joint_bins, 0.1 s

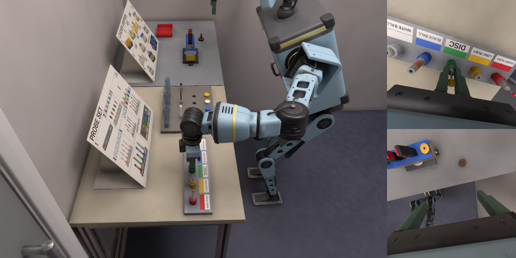R joints 24 110 19 113 115 -96 28, 380 -441 218, 0 0 -100, 0 -100 0, 110. L joints 132 70 -111 82 -84 84 16, 510 524 51, 0 1 -100, -8 100 1, 14. Torso joints 404. Base. Camera 516 1237 935, -1 -71 -70, -100 2 0

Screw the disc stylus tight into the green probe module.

128 128 128 128 128 128 128 255 132 126 122 127 130 128 85 18 128 128 128 128
